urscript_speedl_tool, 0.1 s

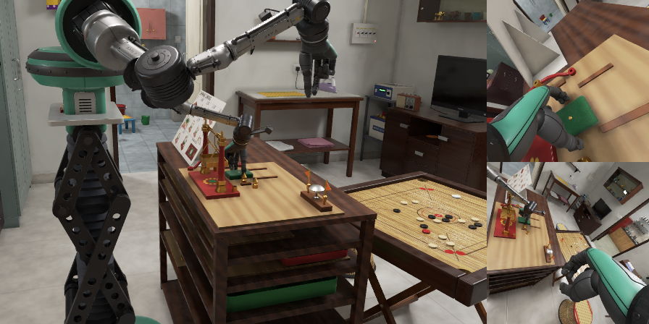R 163 137 1078, 3 100 7, 34 -8 94, 14, tips 14 32 124, 24 61 126, 6 61 125, -10 40 66, -22 39 59. L -1 532 1656, 3 100 -7, 38 -8 -92, 83, tips 15 2 125, 23 -96 125, 6 -96 125, -10 -40 66, -21 -39 59. Base. Camera 563, 1 29 96, 100 -3 0

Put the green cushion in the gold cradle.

speedl(in_tool([0.000, 0.000, 0.000, 0.00, 0.00, 0.00]), a=5) # right
rq_move(218) # right
set_thumb([0.000, 0.000, 0.000]) # right
set_index([0.000, 0.000, 0.000]) # right
set_middle([0.000, 0.000, 0.000]) # right
set_ring([0.000, 0.000, 0.000]) # right
set_little([0.000, 0.000, 0.000]) # right
speedl(in_tool([0.003, -0.008, 0.015, 0.00, 0.00, 0.00]), a=5) # left
rq_move(33) # left
set_thumb([0.000, 0.000, 0.000]) # left
set_index([0.000, 0.000, 0.000]) # left
set_middle([0.000, 0.000, 0.000]) # left
set_ring([0.000, 0.000, 0.000]) # left
set_little([0.000, 0.000, 0.000]) # left
set_base([0.000, 0.000, 0.00])
